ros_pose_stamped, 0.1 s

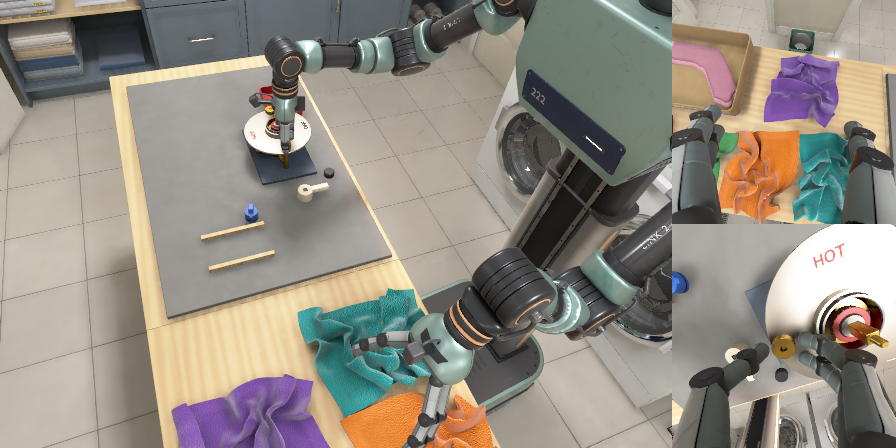R 462 -457 116, 0 0 -100, -42 -91 0, 31, tips 0 -25 145, 12 23 146, -12 23 146. L 603 238 279, 58 0 -82, 0 -100 0, 126, tips 0 75 145, 12 -74 147, -12 -74 147. Base. Camera 810 391 933, -33 -53 -78, -89 44 7
right_pose: {position: {x: 0.4618, y: -0.4568, z: 0.1162}, orientation: {x: -0.976, y: 0.216, z: 0.002, w: 0.001}}
right_gripper: {position: 0.0307}
right_thumb: {thumb_x: 0.0000, thumb_y: -0.0245, thumb_z: 0.1453}
right_index: {index_x: 0.0115, index_y: 0.0231, index_z: 0.1463}
right_middle: {middle_x: -0.0115, middle_y: 0.0235, middle_z: 0.1462}
left_pose: {position: {x: 0.6028, y: 0.2382, z: 0.2792}, orientation: {x: -0.953, y: 0.000, z: -0.304, w: 0.001}}
left_gripper: {position: 0.1261}
left_thumb: {thumb_x: 0.0000, thumb_y: 0.0751, thumb_z: 0.1454}
left_index: {index_x: 0.0115, index_y: -0.0741, index_z: 0.1465}
left_middle: {middle_x: -0.0115, middle_y: -0.0741, middle_z: 0.1465}
base: {forward: 0.0000, left: 0.0000, turn_left: 0.000}

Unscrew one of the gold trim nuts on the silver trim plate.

right_pose: {position: {x: 0.4612, y: -0.4566, z: 0.1148}, orientation: {x: -0.895, y: 0.446, z: 0.002, w: 0.002}}
right_gripper: {position: 0.0306}
right_thumb: {thumb_x: 0.0000, thumb_y: -0.0243, thumb_z: 0.1451}
right_index: {index_x: 0.0115, index_y: 0.0224, index_z: 0.1466}
right_middle: {middle_x: -0.0115, middle_y: 0.0240, middle_z: 0.1463}
left_pose: {position: {x: 0.6030, y: 0.2381, z: 0.2792}, orientation: {x: -0.953, y: 0.000, z: -0.304, w: 0.001}}
base: {forward: 0.0001, left: 0.0000, turn_left: 0.000}
